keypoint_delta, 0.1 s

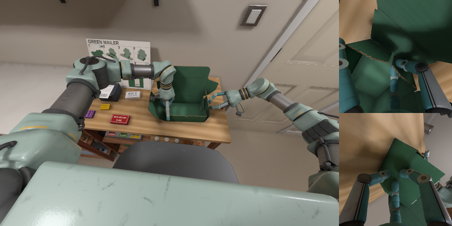R 245 527 400, -80 60 2, -60 -80 2, 23, tips 0 -20 146, 17 9 147, -17 9 146. L -18 561 423, 0 100 -7, -91 3 41, 66, tips 0 9 144, 94 -54 131, -2 -5 141. Base. Head 6 56. Camera 1457, 0 84 55, 100 0 0

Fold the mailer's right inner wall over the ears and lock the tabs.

R487498501495497500493487501t500500500i501501499m499500500 L499505499514500498486502511t500493497i493503505m505507496 B500500500
